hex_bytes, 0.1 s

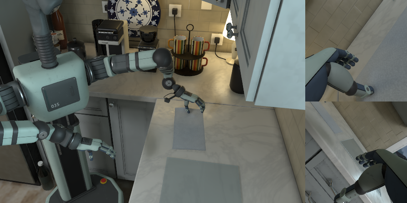R -202 819 745, 34 94 -1, 94 -34 -1, 81, tips 13 -10 103, 18 89 104, 3 90 105, -11 90 102. L 218 883 1109, 34 93 -15, -86 37 34, 62, tips 12 -2 104, 18 -76 105, 3 -76 105, -10 -77 102. Camera 1845, 0 59 80, 100 0 0

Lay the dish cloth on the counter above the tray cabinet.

8008008008008008000008008008008008008008008008008008008008058007EC7FD7FF7F5353800800800800800800800800800800800800
